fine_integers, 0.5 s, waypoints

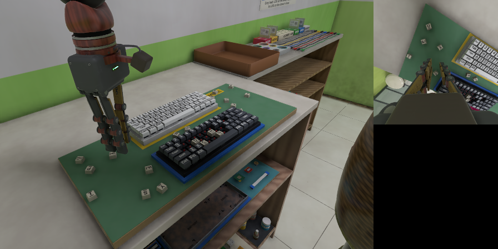R 436 520 93, -1 -1 -100, 65 -76 0, 22. Camera 45 595 364, 72 -43 -54, -53 -85 -3
43638,52019,9317,29436,10841,-128,2201

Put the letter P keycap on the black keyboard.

46316,59122,6319,27920,14359,7,2200
